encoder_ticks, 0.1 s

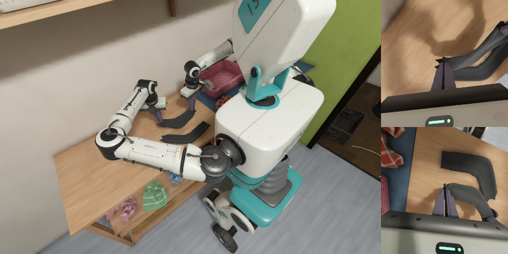R joints 111 15 -110 94 -76 73 -113, 470 -27 102, 11 2 -99, -12 99 0, 4. L joints 100 40 -98 94 95 -78 14, 527 163 103, 14 -11 -98, -65 -76 -1, 3. Torso joints 301. Base. Camera -118 419 773, 54 -38 -75, -66 -75 -9
3310,2219,798,3115,1182,2876,764,4,3184,2498,934,3120,3125,1162,2202,3,301,0,0,2048

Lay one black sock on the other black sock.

3327,2223,799,3188,1186,2871,830,6,3192,2533,931,3202,3125,1156,2241,1,300,0,0,2048
